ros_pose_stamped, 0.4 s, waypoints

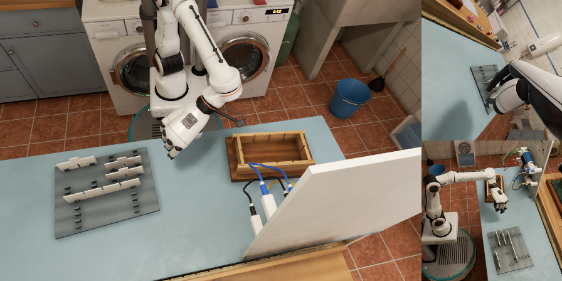R 557 3 941, -17 -31 -94, 68 -72 12, 3, tips 19 47 176, 30 86 178, 8 57 90, -14 53 83, -30 54 77. Camera 1043 23 1733, -54 11 -84, 13 99 5
pose: {position: {x: 0.5573, y: 0.0031, z: 0.9411}, orientation: {x: 0.919, y: 0.352, z: -0.135, w: 0.117}}
gripper: {position: 0.0033}
thumb: {thumb_x: 0.0193, thumb_y: 0.0468, thumb_z: 0.1763}
index: {index_x: 0.0296, index_y: 0.0859, index_z: 0.1780}
middle: {middle_x: 0.0078, middle_y: 0.0571, middle_z: 0.0903}
ring: {ring_x: -0.0139, ring_y: 0.0534, ring_z: 0.0832}
little: {little_x: -0.0304, little_y: 0.0537, little_z: 0.0772}

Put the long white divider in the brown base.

pose: {position: {x: 0.5862, y: -0.1130, z: 0.9392}, orientation: {x: 0.808, y: 0.506, z: -0.217, w: 0.209}}
gripper: {position: 0.0036}
thumb: {thumb_x: 0.0191, thumb_y: 0.0466, thumb_z: 0.1758}
index: {index_x: 0.0289, index_y: 0.0861, index_z: 0.1781}
middle: {middle_x: 0.0078, middle_y: 0.0570, middle_z: 0.0903}
ring: {ring_x: -0.0142, ring_y: 0.0536, ring_z: 0.0828}
little: {little_x: -0.0295, little_y: 0.0536, little_z: 0.0768}
